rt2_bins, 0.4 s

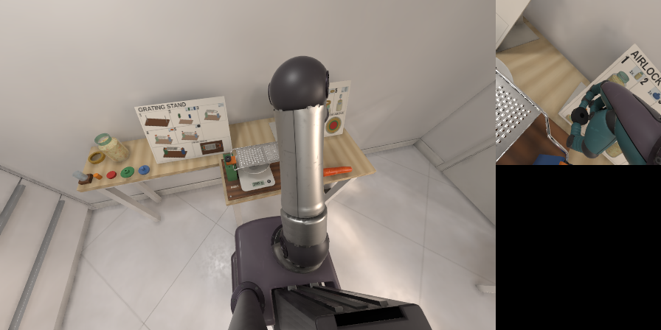R 561 -101 160, 1 0 -100, 96 29 1, 12, tips 18 28 106, 17 66 108, 7 45 63, -10 42 56, -22 42 51. Base. Camera 11 147 777, 53 -5 -85, -10 -99 0

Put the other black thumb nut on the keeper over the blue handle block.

0 90 92 131 128 129 116 255 128 128 128 128 128 128 128 128 128 128 128 128 128 128 128 128 128 128
